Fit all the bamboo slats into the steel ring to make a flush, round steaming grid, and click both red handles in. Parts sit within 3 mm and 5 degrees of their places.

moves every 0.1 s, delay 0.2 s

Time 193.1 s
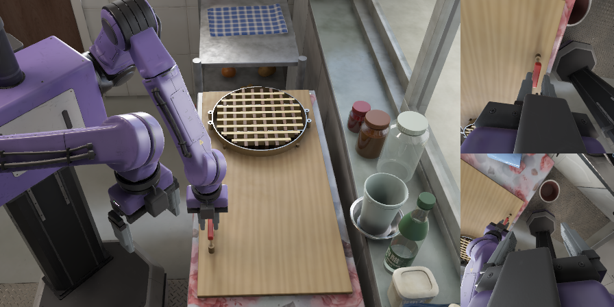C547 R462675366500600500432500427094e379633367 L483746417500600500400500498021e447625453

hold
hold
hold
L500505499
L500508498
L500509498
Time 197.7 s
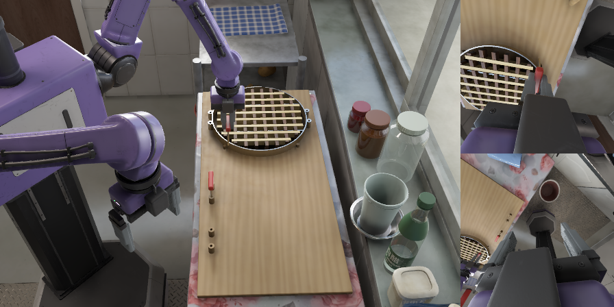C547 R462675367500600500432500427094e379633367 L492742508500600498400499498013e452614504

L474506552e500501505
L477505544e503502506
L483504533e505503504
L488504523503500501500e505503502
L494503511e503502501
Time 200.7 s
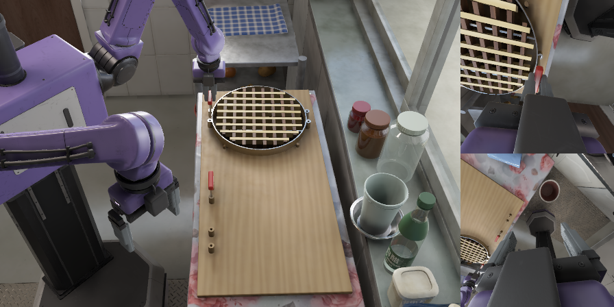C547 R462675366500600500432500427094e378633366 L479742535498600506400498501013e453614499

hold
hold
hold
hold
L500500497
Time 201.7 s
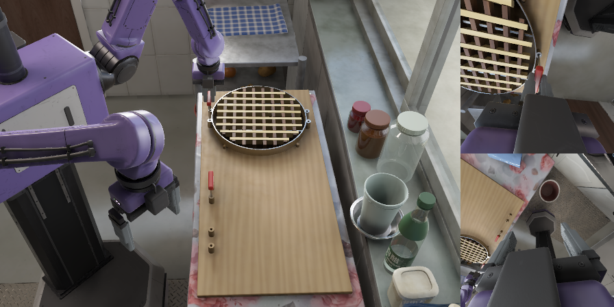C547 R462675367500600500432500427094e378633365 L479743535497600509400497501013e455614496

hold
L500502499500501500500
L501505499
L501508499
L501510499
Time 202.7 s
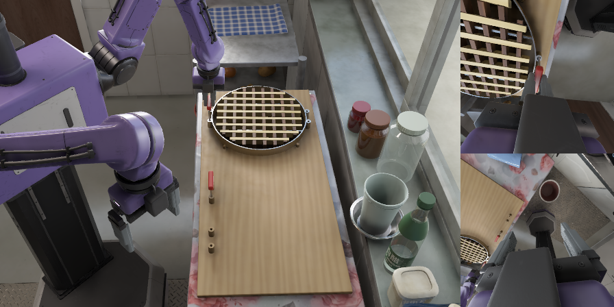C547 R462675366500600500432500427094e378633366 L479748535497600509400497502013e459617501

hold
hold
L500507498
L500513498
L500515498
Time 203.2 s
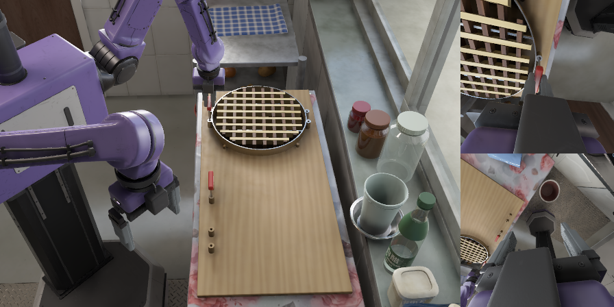C547 R462675367500600500432500427094e378633366 L479748535498600508400497502013e459617501

L500512498
L500513498
L500512498
L500507498
L500502499e501501495
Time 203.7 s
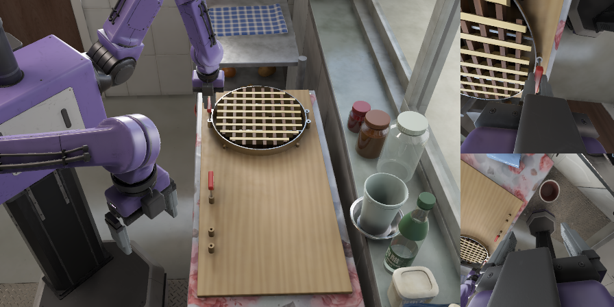C547 R461675365500600500432501427094e378633366 L479750535499600510400499502013e461618504

L500501499
hold
L500501498
hold
hold
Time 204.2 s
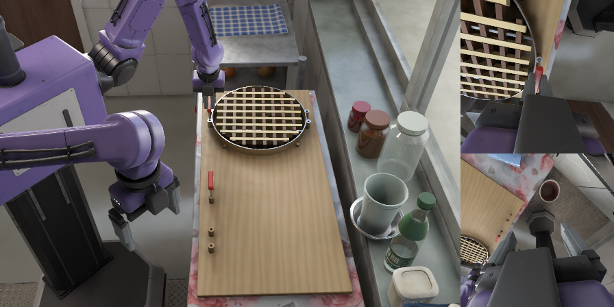C547 R462675367500600500431500427094e378633366 L479750535498600509400498502013e461618502

hold
hold
hold
L500501499
hold
hold
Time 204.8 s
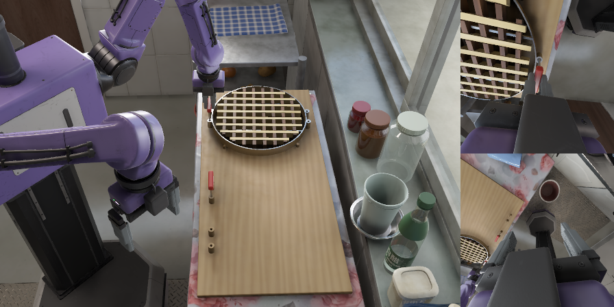C547 R462675367500600500432500427094e378633366 L479750535498600509400498502013e461618502

L500499499
L500498499
L500496499
L500495499
L500495499
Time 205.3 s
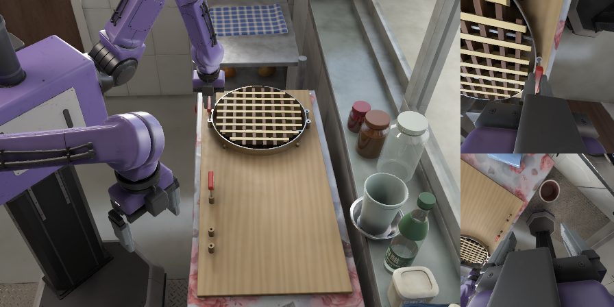C547 R462675366500600500432500427094e378633366 L479750535498600509400498502013e461618502

hold
hold
hold
L500501498
L500505498
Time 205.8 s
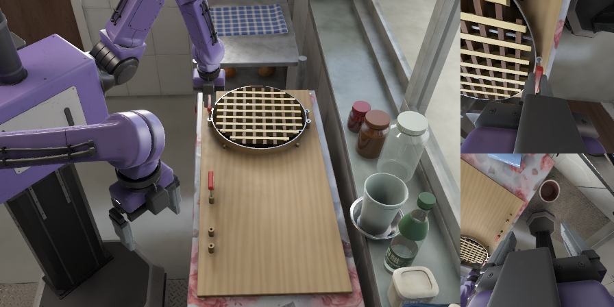C547 R462675367500600500432500427094e378633366 L479749535497600508400497502013e460617500

hold
L500502498500500501511
hold
hold
hold
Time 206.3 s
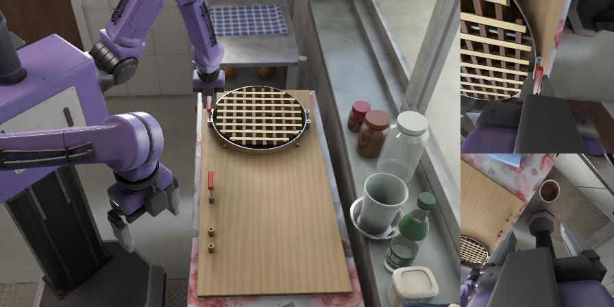C547 R461675366500600500432500427094e378633365 L479750535498600509400498502024e460618501

L500500499
L500495499
L500488499
L500483498
L501481497
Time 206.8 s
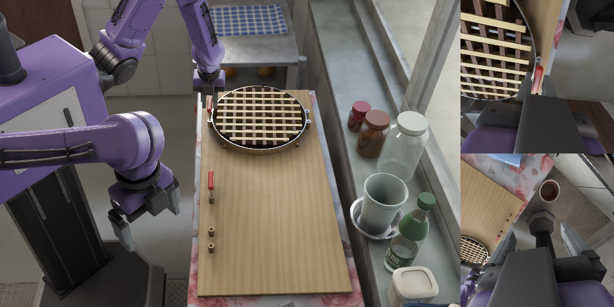C547 R462675367500600500432500427094e378633366 L479749535497600509400497502024e461618501

L505484490
L511489481499499500500
L519494469
L527496459499499499500
L531497449498499499500e505505475
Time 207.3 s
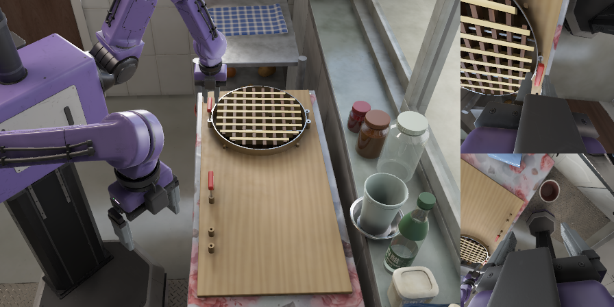C547 R461675367500600500432500427094e378633365 L482742531497600508400497502024e455615492

L531498443
L528500438497499499500
L523501436
L514502434497499499500
L506504434497499499500
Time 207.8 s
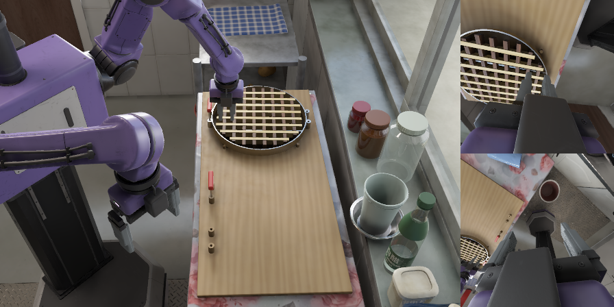C547 R462675366500600500431500427094e378633366 L494741505498600506400498500024e455617477

L496506435496499499500e485502475
L488507437
L479508439497499499500
L474508440497499499500
L473508446
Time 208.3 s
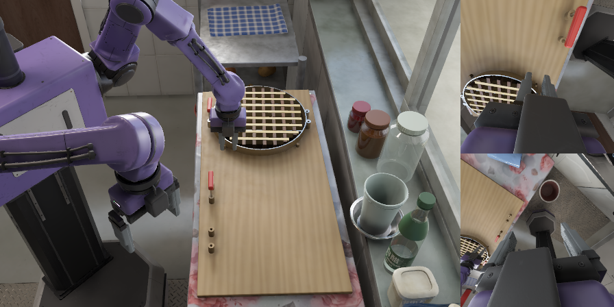C547 R462675367500600500432500427094e379633367 L493743479499600503400499499024e450618466

L476508454498499500500e482502485
L482508468498499500500e488502489
L488507479e493502493
hold
L498502495
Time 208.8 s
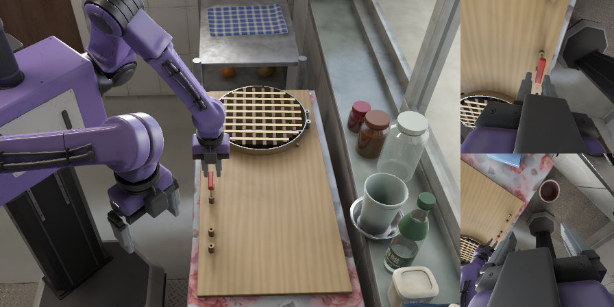C547 R462675366500600500432500427094e379633367 L482746458500600501400500498024e440619457

hold
hold
hold
hold
hold
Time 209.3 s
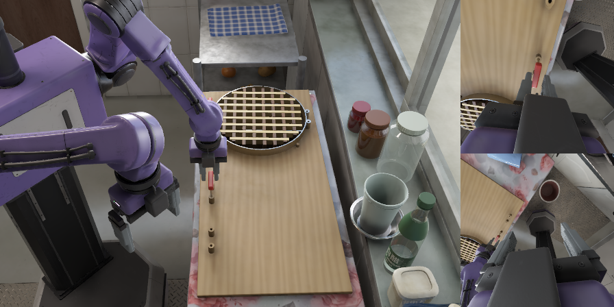C547 R462675366500600500432500427094e379633367 L482747457500600500400500498024e440619457

L500501501
hold
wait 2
L501504500
L501508500
L501509500
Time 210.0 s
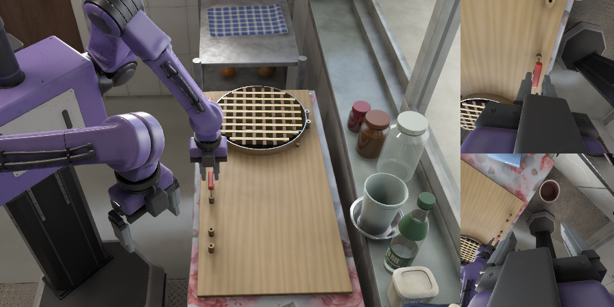C547 R462675366500600500432500427094e379633367 L482747457500600500400500498024e440619457

L500510499
L500515499
L499521499
L500518500
hold
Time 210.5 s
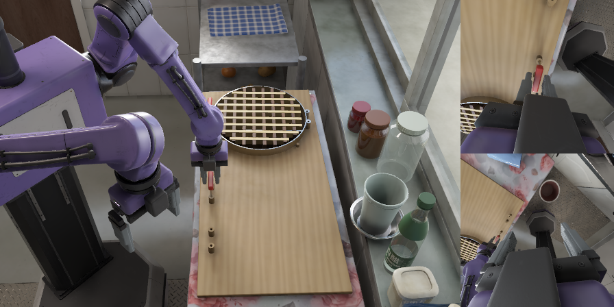C547 R462675366500600500432500427094e378633367 L482753457500600500400500498024e446622457

hold
hold
L499501499500499500476
hold
hold
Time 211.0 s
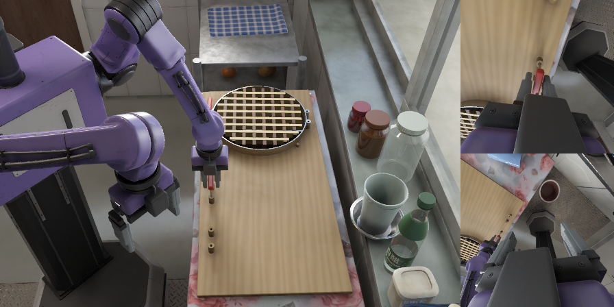C547 R462675366500600500432500427094e379633367 L482755457500600500400500498024e449623457

L500501500
hold
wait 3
L500496500
L500491500
L500484500
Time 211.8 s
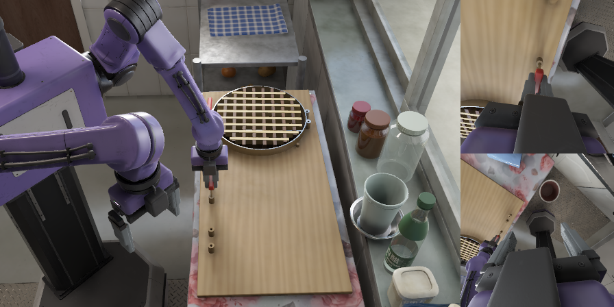C547 R462675366500600500432500427094e379633367 L482754457500600500400500497013e448623457

L500479499e475490500
L500475500e471489501
L499474500e473488505
L499482500e482491506
Le492495504
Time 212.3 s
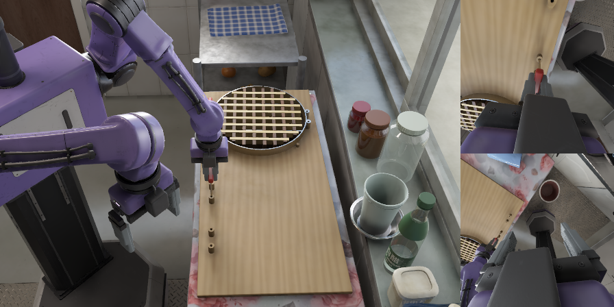C547 R462675366500600500432500427094e379633367 L482746457500600500400500497013e441620457

hold
hold
hold
hold
hold
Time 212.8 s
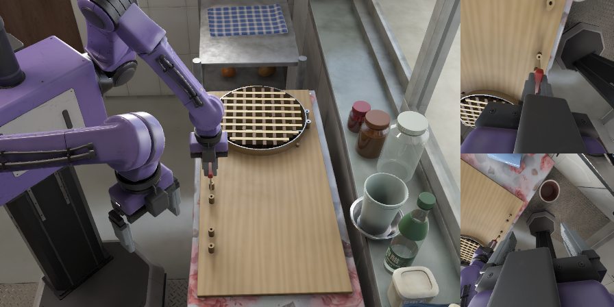C547 R462675366500600500432500427094e379633367 L482742457500600500400500497013e437617459

hold
L499501499
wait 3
L507498507
L516496515500501500500
L527495526
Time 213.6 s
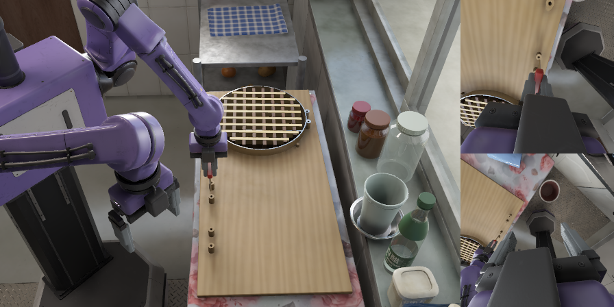C547 R462675366500600500432500427094e379633367 L482742457500600500400500497013e437617459

L535496535e525501513
L541496542500501500500e530503515
L545496545e532505518
L546497547e534507520
L547498547501501499500e534509522
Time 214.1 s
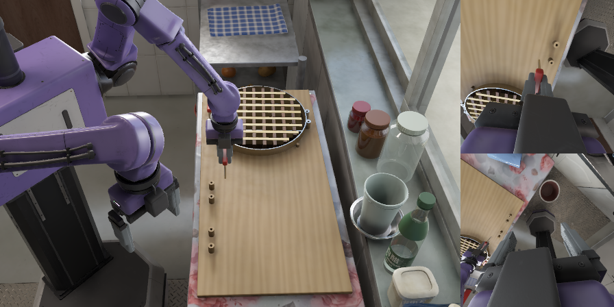C547 R462675366500600500432500427094e378633367 L496740471499600499400499498013e449618466

L547499548e534511523
L547499548501501499500e533513524
L547500547e533516525
L547501547501501499500e532518526
L547502547e531521527
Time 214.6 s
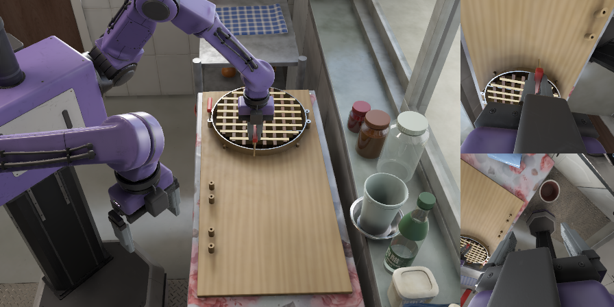C547 R462675366500600500432500427094e378633367 L515739490499600499400499499012e462622475

L548502547501501499500e530524528
L548502547e529527530
L548503546500501499500e528530531
L547504546500501499500e527534533
L547506545e526540533
